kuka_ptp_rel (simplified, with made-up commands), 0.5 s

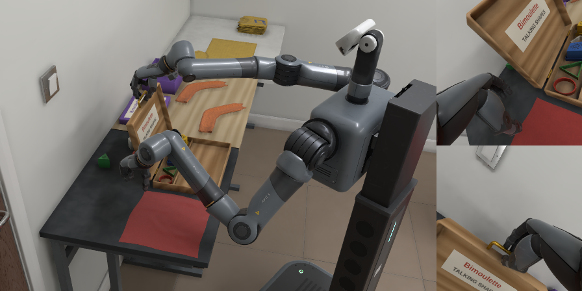R joints 101 -5 -68 34 63 -53 38, 703 260 278, 18 10 -98, 85 48 21, 12, tips 17 31 123, 25 60 125, 6 60 125, -13 40 67. L joints 9 29 17 111 32 -88 -2, 542 440 92, 1 0 -100, -100 0 -1, 61, tips 17 -8 124, 27 -85 125, 6 -86 125, -13 -40 66. Torso joints 586. Base. Camera -396 1210 1102, 50 -64 -58, -76 -65 5

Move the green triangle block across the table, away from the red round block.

R: PTP_REL {A1 -0.74, A2 1.47, A3 -0.05, A4 2.97, A5 -1.08, A6 -0.68, A7 1.45}
R: GRIP(0.0)
R: SET_thumb({thumb_x 0.6, thumb_y 6.7, thumb_z -1.9})
R: SET_index({index_x 0.4, index_y -5.0, index_z -1.4})
R: SET_middle({middle_x 0.0, middle_y -4.2, middle_z -1.4})
R: SET_ring({ring_x 0.0, ring_y 0.2, ring_z -1.9})
L: GRIP(61.5)
